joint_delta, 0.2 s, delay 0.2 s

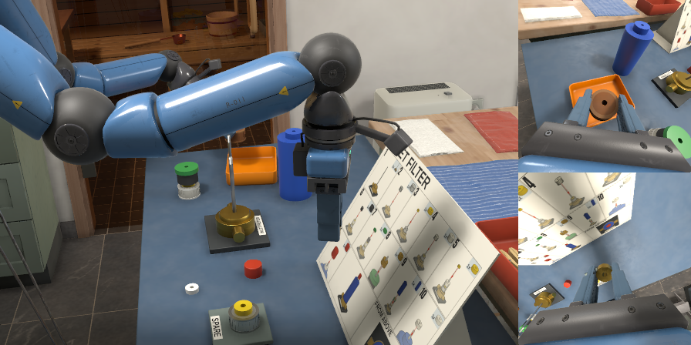R joints 4 40 68 0 -109 -170, 653 -260 237, 0 0 -100, -25 -97 0, 27. L joints 45 15 70 52 -77 94, 542 439 108, 67 -42 -62, -53 -85 0, 45. Torso joints 845. Base. Camera 527 -1035 695, 4 90 -43, 100 -7 -5

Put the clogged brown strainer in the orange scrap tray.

R500501499500500500492 L492506480501515493490 B500500500
